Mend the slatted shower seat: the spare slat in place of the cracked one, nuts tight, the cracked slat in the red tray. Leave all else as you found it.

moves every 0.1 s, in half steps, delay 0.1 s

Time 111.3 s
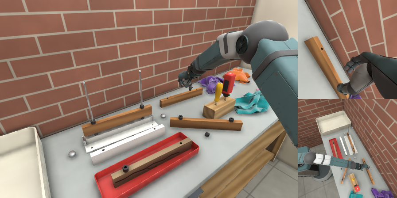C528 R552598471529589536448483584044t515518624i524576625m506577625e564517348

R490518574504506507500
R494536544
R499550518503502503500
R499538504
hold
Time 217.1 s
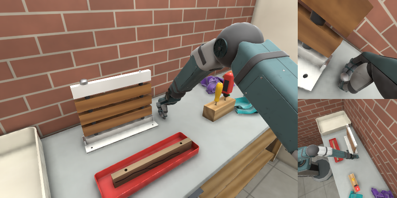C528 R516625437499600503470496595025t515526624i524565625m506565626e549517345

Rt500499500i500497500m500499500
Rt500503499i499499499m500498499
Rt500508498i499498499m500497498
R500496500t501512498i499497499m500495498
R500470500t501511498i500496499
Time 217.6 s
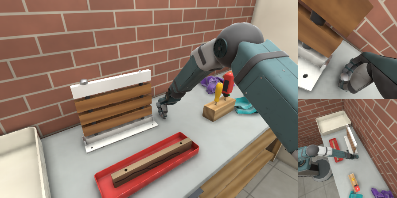C528 R516625437499600503470496595022t515527624i524563625m506563625e549517345

R500438500i500495499m500494498
R500410500
R498396499500498500500
R496390499
R495390496
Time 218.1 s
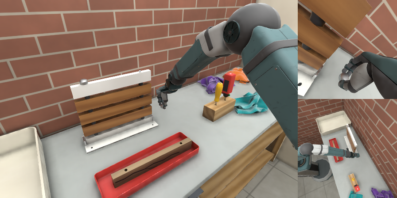C528 R516606437499600504470496595021t516528624i524563625m506563625e551508340

R493392496498498499500
R489392495
R485392494500498500500
R484392491500496500500
R480394490
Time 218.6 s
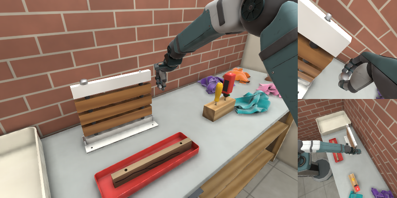C528 R513579436499600503468496595020t516528624i524563626m506562625e553498330

R476394489500496500500
R471396486500494500500
R465398482500494500500
R458406478500492500500
R451418476500490500500
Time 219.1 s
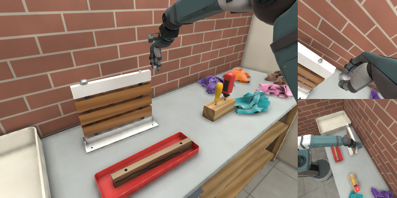C528 R506552432499600503464496593020t516528624i524563626m506562625e553492324

R441446471500490500500
R440478471500490500500
R453512477500492500500
R469532485500494500500t500510497i498494498m500496498
R486528492
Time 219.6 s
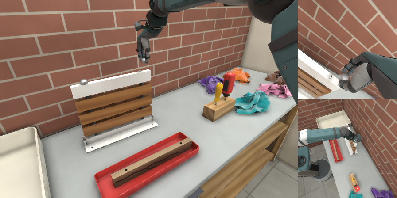C528 R494545426499600503456496590020t516528624i524563626m506562625e549492321

hold
hold
R500500500
R498500499
R493502496500498500500
R486504492
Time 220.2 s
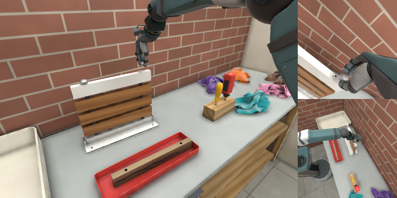C528 R492548426498600503455496589020t515527624i524563625m506562625e549492320

R482510489500496500500
R482516489
R489516495
R496512499
R499508502
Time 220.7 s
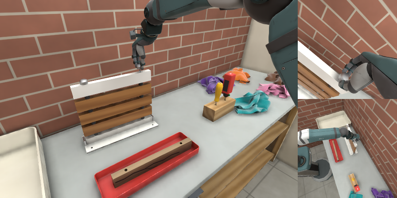C528 R489550423498600503453496588020t515527624i524563625m506562625e548492320

R500506500m500497499
R501504498
R501504496
R501502498
R500502500
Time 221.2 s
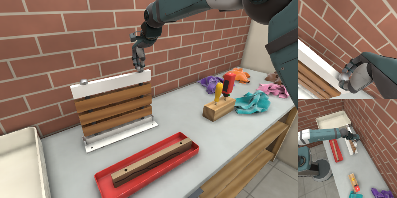C528 R489552423498600503453496588020t515528624i524563625m506563625e548492320

R500504500
R500504500
R500504500
hold
hold
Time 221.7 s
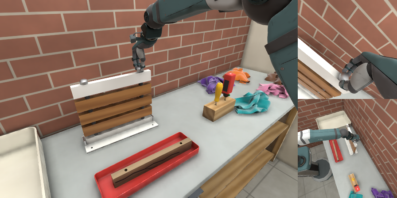C528 R489553424498600503453496588021t515528624i524563625m506563625e548492320

Rt501507499i499495499m500497499
Rt500502500i500498500m500499500
Rt500499500i500501500m500501500
Rt500497500i500503500m500503500
Rt500495500i500505500m500505500
Rt500494500i500507500m500508500
Rt500497500m500506500
Ri500502500m500503500
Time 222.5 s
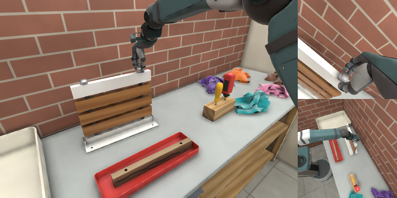C528 R489553423498600503453496588034t514522624i524570626m506571626e548492320

R505500504
R533500517500506500500
R558500530498512499500t501500500
R547500525
R522500512500504500500
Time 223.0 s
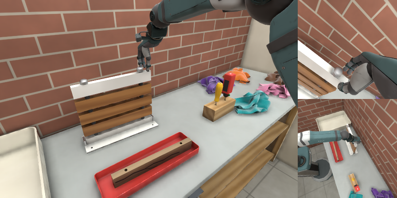C528 R496553427498600503458497591035t515522624i524571626m506572626e549492321

hold
Rm500499500
R502500501
hold
Rt500504501i500494500m500494500
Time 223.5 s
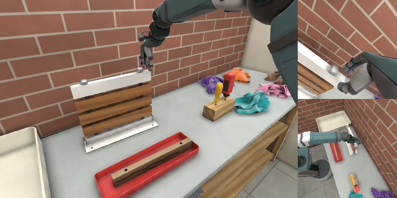C528 R497553428498600503459497591035t515522624i524571626m506571626e550492322

hold
Rt500505500
Rt500505499i500497499m500497499
Rt500502500i500500499m501500500
Rt500501500i500501500
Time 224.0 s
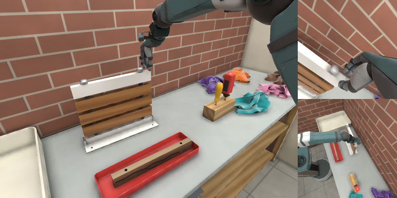C528 R497553428499600503458497591022t515528624i524565625m506565625e550492322

Rm500501500
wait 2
R470500496500496500500
R441500488500490500500
R419502469500486500500
R423500454500484500500
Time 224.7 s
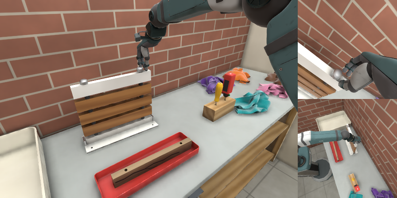C528 R491553427498600503456497590023t515528625i524566626m506566625e548493322

R452500456
R499502473500498500500t504505499
R555500505499508502500t501502500
R581498531500514500500
R572502547498514499500t499500500
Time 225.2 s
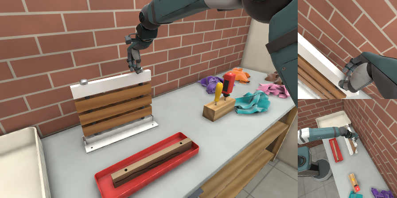C528 R486553420498600503451496587025t516528624i524566626m507570626e547491318

R546502544498510499500i499496499m499493498
R490500520500500500500m500498500
R442500492500490500500
R423502464500486500500
R432500452502486501500t504502500
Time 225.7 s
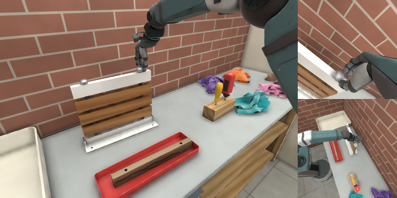C528 R490553426499600502454497589025t511526624i524565625m506565625e547494323

R471500463502494501500t507507499
R523500485500502500500
R568498517499512502500t500501500
R583500539500516500500
R562502546498514499500
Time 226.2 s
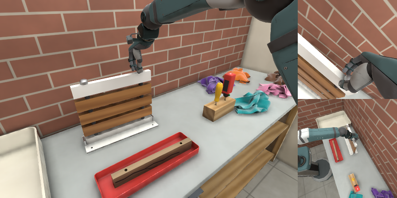C528 R487553421498600503452496588026t516528624i524565625m507572627e548491318

R527502537498506499500m500496498
R469500508500496500500m500499500
R429502480500488500500
R424498458500486500500m500501500
R442500453500488500500t507504500
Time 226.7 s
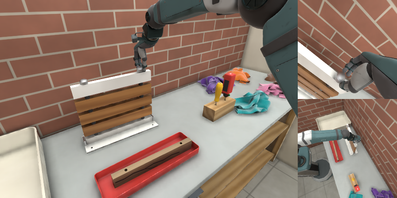C528 R488553426499600502454497589027t509524625i524565625m507565626e547494322

R491502471500496500500t506507499
R545500496500506500500t502502499
R576498525500514500500t500501500
R578500547500516500500t499499500
R548502544m499492498
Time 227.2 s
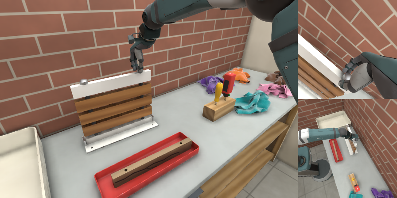C528 R489553421498600503453497588027t516529624i524567626m507573627e548491319

R505500528500502500500
R449500496500492500500m500499500
R422502468500486500500
R434500455500486500500
R458500457t507508500
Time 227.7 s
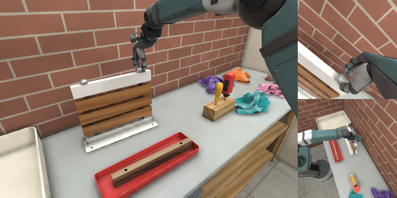C528 R487553425499600502453497588029t509521625i524565625m507565625e546494322

R514502481500502500500t502504500
R562498509500510500500
R580498534500514500500
R572502549500514500500t500499500
R533502538m499494498
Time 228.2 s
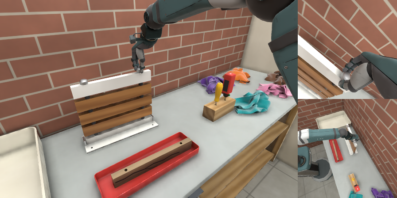C528 R490553422498600503454497589027t515528624i525570626m507570627e548491319

R481500516500498500500m500499500
R434502484501488498500
R419502461500484500500
R442498453500488500500t505504500
R478500465t505508499
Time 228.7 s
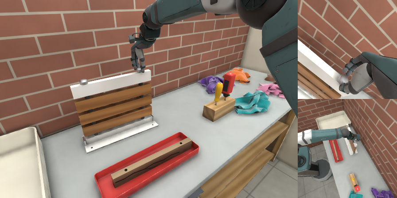C528 R486553424499600503452497587029t511522625i524565625m507566625e546494322

R535500493500506500500t501503500
R573500520499512502500t500501500
R576500542500514500500t499499500
R566502547500512500500m498492498
R542500535500508500500
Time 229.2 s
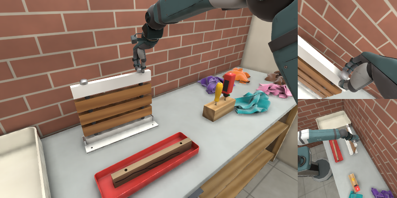C528 R491553423498600503455497589026t515528625i525571626m507568626e549491319

R517498515500504500500m500499500
Rm500501500
hold
hold
hold
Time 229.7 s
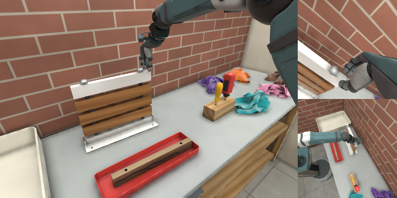C528 R497553428499600503458497591023t515528624i524565625m506566626e550492322

R470500496500496500500
R441500490500490500500
R419502471500486500500
R423502454500486500500
R454500454500490500500t508506500
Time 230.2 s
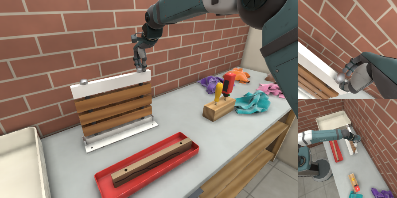C528 R488553426499600503453497588029t508522625i524565625m506566626e547494322

R499502473500498500500t505506499
R553500504500508500500t501502500
R581498531499516502500
R572500547498514499500
R546502544498510499500m500493498
